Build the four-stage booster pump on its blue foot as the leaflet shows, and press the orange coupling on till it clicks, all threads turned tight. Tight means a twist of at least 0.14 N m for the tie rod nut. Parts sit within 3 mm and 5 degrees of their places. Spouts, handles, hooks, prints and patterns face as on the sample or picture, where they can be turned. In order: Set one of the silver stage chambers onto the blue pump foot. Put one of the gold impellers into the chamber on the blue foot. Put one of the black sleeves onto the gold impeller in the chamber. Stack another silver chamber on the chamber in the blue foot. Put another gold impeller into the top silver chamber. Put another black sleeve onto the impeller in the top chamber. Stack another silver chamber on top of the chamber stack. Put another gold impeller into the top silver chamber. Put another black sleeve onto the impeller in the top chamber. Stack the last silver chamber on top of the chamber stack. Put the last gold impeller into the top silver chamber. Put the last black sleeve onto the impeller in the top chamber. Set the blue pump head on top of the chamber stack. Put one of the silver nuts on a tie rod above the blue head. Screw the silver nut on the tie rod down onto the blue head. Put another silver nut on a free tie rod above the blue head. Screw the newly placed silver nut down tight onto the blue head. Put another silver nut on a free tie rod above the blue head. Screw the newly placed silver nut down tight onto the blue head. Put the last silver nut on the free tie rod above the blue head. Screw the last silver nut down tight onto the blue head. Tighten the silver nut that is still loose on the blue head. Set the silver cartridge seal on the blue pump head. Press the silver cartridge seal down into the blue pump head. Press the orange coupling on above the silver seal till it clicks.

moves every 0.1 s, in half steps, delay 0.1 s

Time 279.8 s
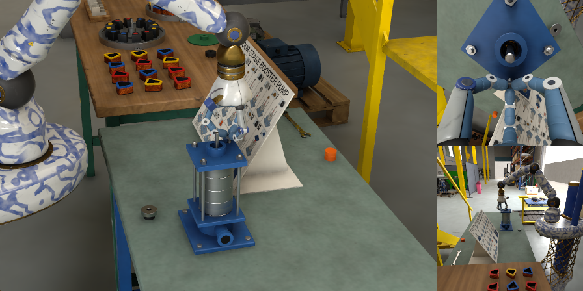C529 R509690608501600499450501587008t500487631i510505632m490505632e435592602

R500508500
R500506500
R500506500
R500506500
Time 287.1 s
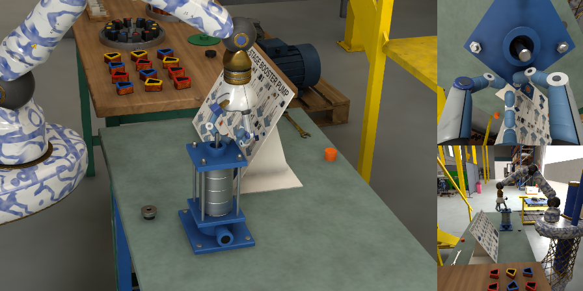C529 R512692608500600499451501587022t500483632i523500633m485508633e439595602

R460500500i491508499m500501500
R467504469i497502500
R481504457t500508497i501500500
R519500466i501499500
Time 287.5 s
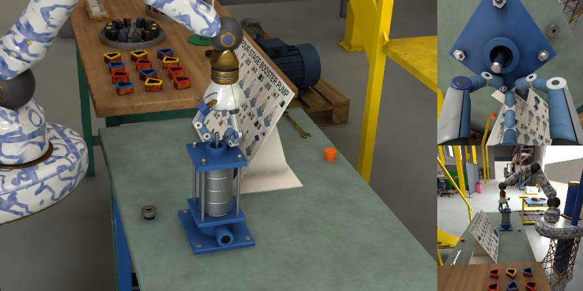C529 R506692607501600500450501587020t500481633i514510633m485509633e434591602

R539500480t500501500
R542500500m500495500
R534502523m499490499
R507502541m500495499
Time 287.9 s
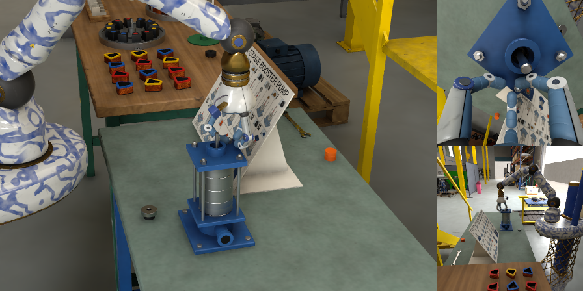C529 R512692605500600500450500587021t500483632i518508633m485511633e438595601

R482500543i496501499m499498500
R465500528i492508499
R460500505i491508499
R465502473i497502500
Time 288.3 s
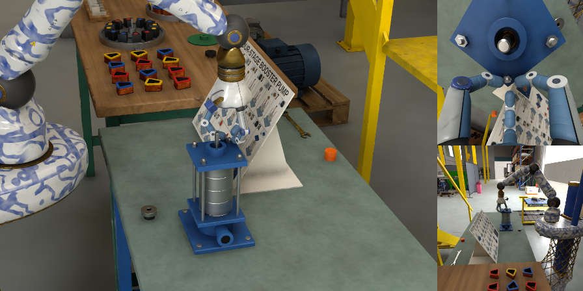C529 R510692611502600500450501587022t500478635i516508633m485508633e436593603

R481502459t500507497
R517500466i501499500
R539502480t500501500
R542502500
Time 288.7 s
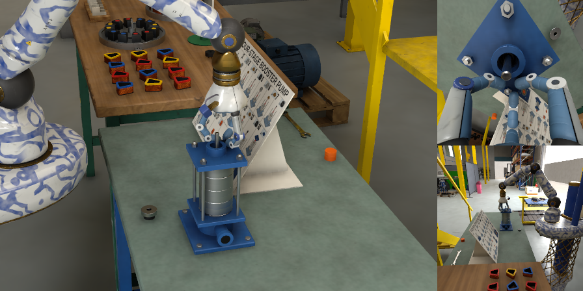C529 R508692605501600500450500587021t500483632i515509633m488518633e435592601

R537502520t500499500m497488499
R509500539m500495499
R484500543i496501500m500499500
R466502530i493506499
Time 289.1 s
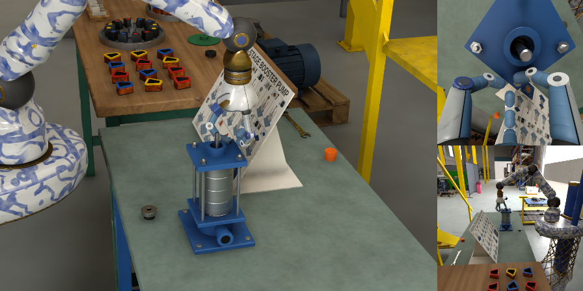C529 R512692608500600499450501587022t500483632i523500632m485508632e439595602

R459500508i491509500m500501500
R465500474i496504500
R472504454t500506498i499501500
R509500463t500506498
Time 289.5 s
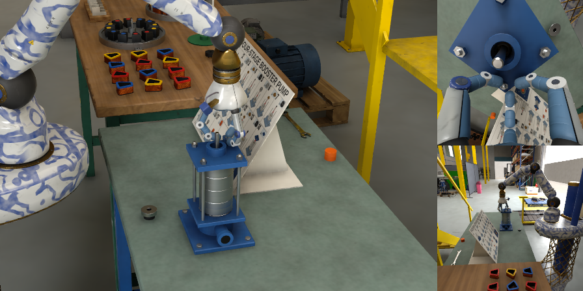C529 R506692608501600500450501587020t500480633i514509633m485509633e434591603

R538500478t500502500
R543500499m502495498
R530500522t500499500m503494498
R508500541m501498499
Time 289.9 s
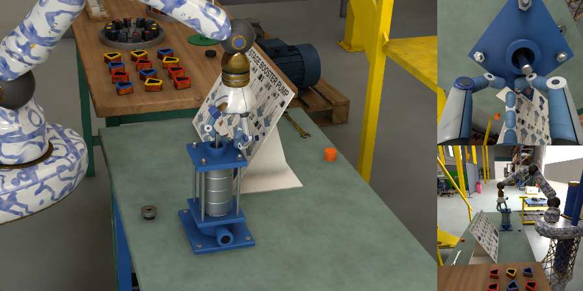C529 R512692605500600500450500587020t500483633i516508633m484510633e438594601

R488502545i497502500m500499500
R468502531i493508500
R455502512i492515501
R465498485i494515501
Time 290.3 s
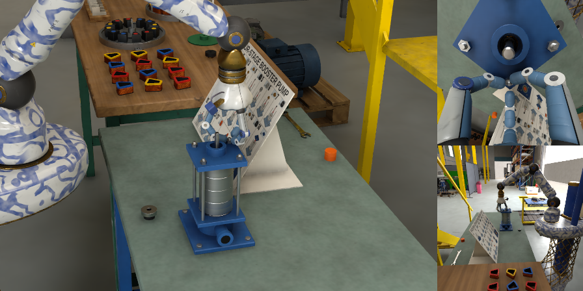C529 R509692610501600500450501587021t500479634i517503632m485508632e437593603

R481500463t500507497i499503500
R513500464t500505498i501499501
R536500477t500501499
R544502497t500499500m499497500
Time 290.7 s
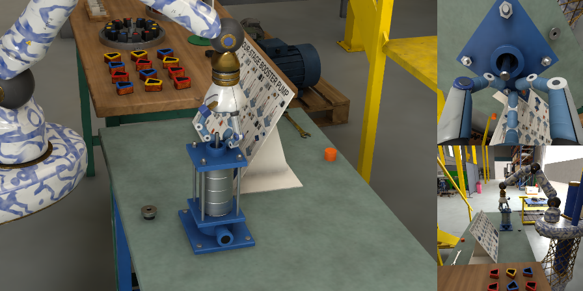C529 R507692605500600500450500587020t500483632i514510633m488516632e434592601

R540502519m495491501
R521500531m490486502
R494500534
R484500514i492500497m499498500
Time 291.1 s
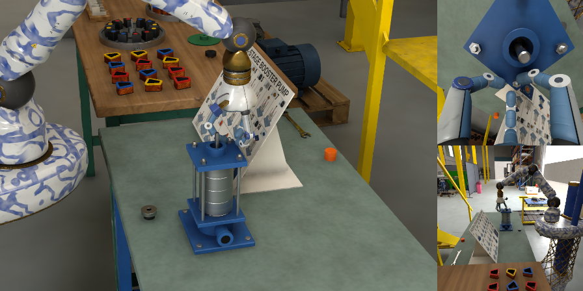C529 R512692608500600500450500587023t500482632i522508635m485509633e439595602

R485502488500496500500i495501497
R489502483500486500500t500502499i496499497m504499498
R496502494500478500500t500502500i499499500m502500500
R500502500500484500500t500501500i498498500m503499499
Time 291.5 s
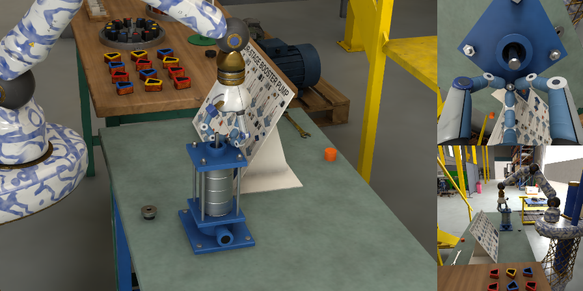C529 R509693607501600500444501583017t500483632i514509631m486508632e437593602

Rt500503499i496497498m504498498
Rt500501500i499500500m501499500
Rt500500501i501501501m498501501
R500500500500490500500
R500500500500458500500i502501502
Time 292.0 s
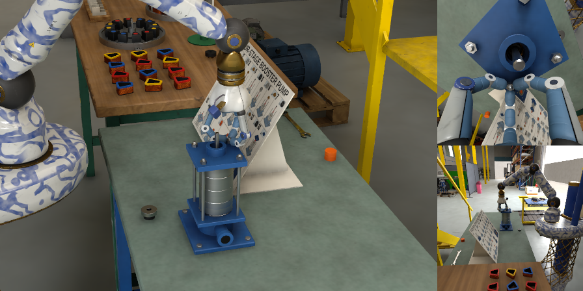C529 R509693608501600500440501580013t500485632i513507631m488507632e437593601

R499498502500434500500i501500501
R500498500500454500500
R500500500500484500500
hold
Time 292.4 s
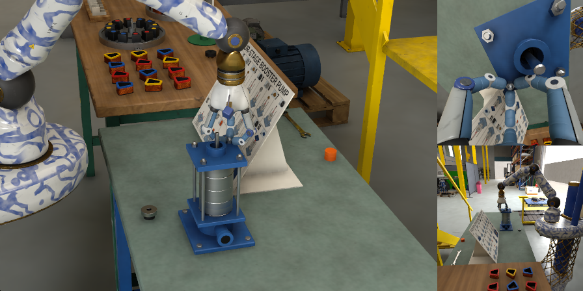C529 R509693608501600500417501556016t500484633i514508633m486508632e437594599

hold
Rt500501500i498499500m501500501
Rt500505500i495498500m504498501
Rm504498500
Rt500505500i497499500m505497500
Rt500501499i498499499m502499499
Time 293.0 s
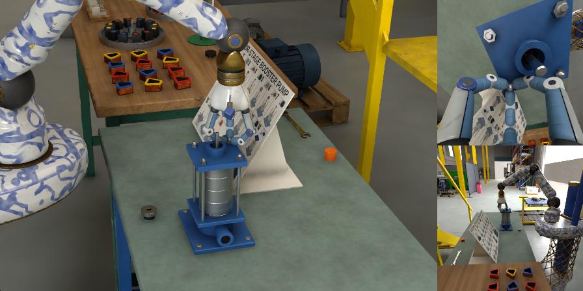C529 R509693608501600500416501555010t500487633i511507634m489507633e437594599

Rt500508494i488493491m511493491
Rt500514488i480488482m519489482
Rt500513490i482489483m517490484
Ri482490484m516490485
hold
Ri482489484m517490485
Rt500515488i480488481m519489482
Rt500516488i479487480m520488481
Rt500513490i483489484m516490485
R500500500500516500500
R500500500500536500500
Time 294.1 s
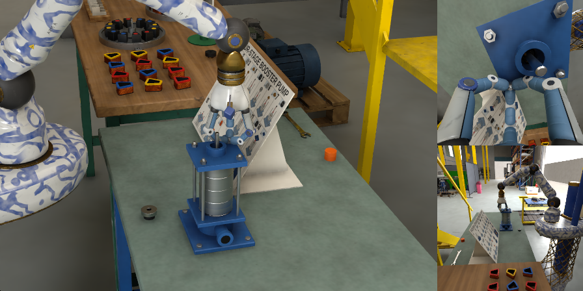C529 R509693608501600500416501555007t500489632i510506633m490506632e437594599

R500500500500546500500t500514489i481488482m518490483
R500500500500550500500t500516488i479487480m520488481
R500500500500550500500t500517485i477486476m522487478
R500500500500550500500
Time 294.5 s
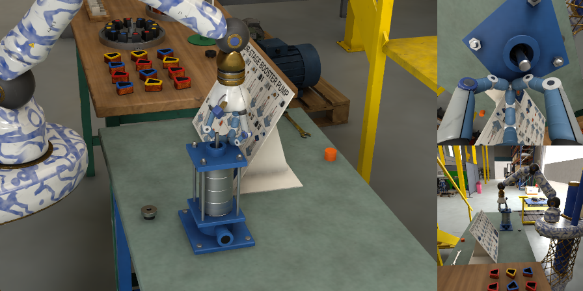C529 R509693608501600500438501578007t500489632i511506633m490506632e437593601

R500500500500550500500
R500500500500550500500
R500500500500548500500
R500500500500548500500
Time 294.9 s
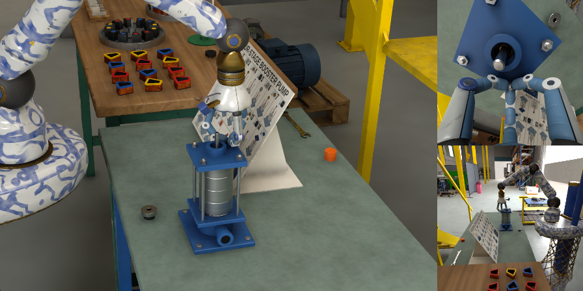C529 R509693608501600500471501596008t500489632i511506633m490506632e437593604

R500500500500536500500
hold
hold
hold
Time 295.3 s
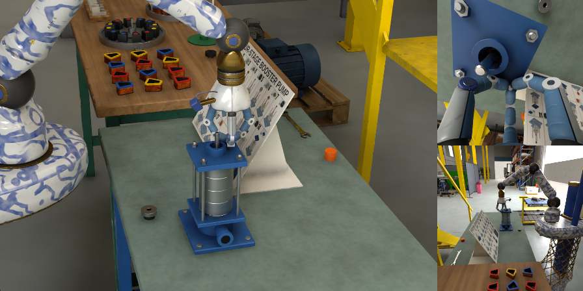C529 R510693608501600500495500600008t500488632i511506633m491506632e437593605

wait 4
Rt500512491i483490485m515490487
Rt500503498i495497497m504497497
Rt500499500i501500500m499500500
Rt500498500i501501500m499501500
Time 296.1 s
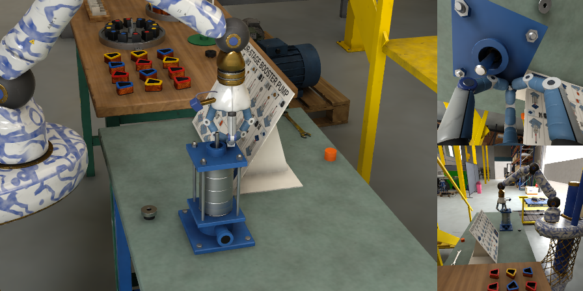C529 R510693608501600500494501600008t500488633i511506633m490506633e437593605

Rt500498500i502501500m498501500
Rt500497500i502502500m498501500
Rt500496500i504503500m495502500
Ri503502500m496502500
Ri501501500
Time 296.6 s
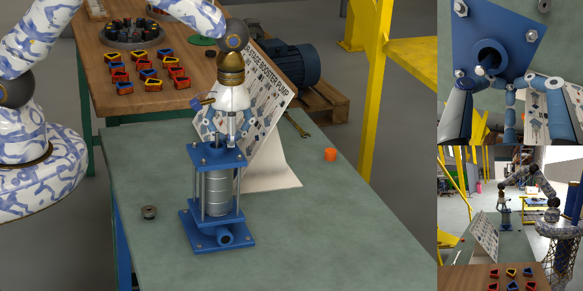C529 R509693608501600500495501600015t500484633i514508633m488508633e437593605

Rm499500500
hold
hold
R500486500
R501472496
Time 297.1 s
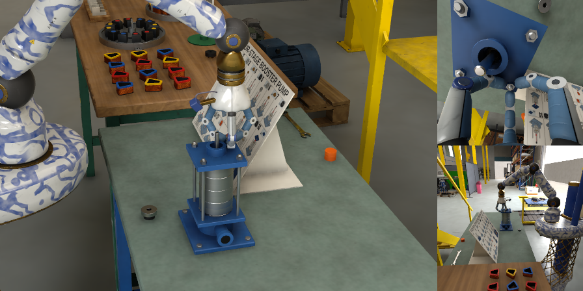C529 R509692608501600500495501600019t500482633i515509633m485509633e437593605

R512464483
R522464470500502500500
R517478470500514500500
R508492477500532500500
